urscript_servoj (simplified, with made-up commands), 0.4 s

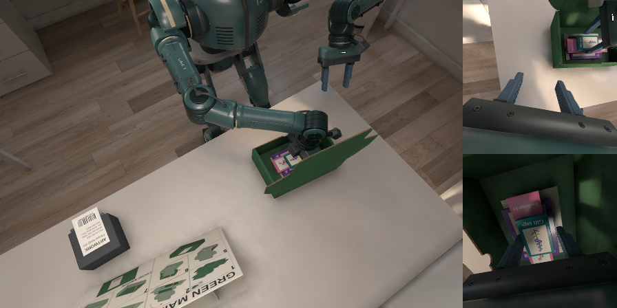R joints 88 5 -90 62 -91 89 -34, 543 0 46, 0 0 -100, 100 0 0, 60. L joints 104 62 -87 135 -100 81 59, 411 189 164, 48 -13 -87, -25 -97 0, 60. Torso joints 273. Base. Camera 772 -330 836, -39 16 -91, 43 90 -2
right: servoj([1.5438, 0.0947, -1.5730, 1.0769, -1.5912, 1.5569, -0.5929])
right: rq_move(116)
left: servoj([1.8095, 1.0877, -1.5169, 2.3500, -1.7504, 1.4078, 1.0381])
left: rq_move(116)
set_torso([0.273])
set_base([0.000, 0.000, 0.0000])

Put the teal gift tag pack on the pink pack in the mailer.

right: servoj([1.6316, 0.1658, -1.5111, 1.1804, -1.5273, 1.6401, -0.5576])
right: rq_move(133)
left: servoj([1.8057, 1.0112, -1.4672, 2.0691, -1.5568, 1.3646, 0.5112])
left: rq_move(146)
set_base([0.000, 0.000, 0.0003])
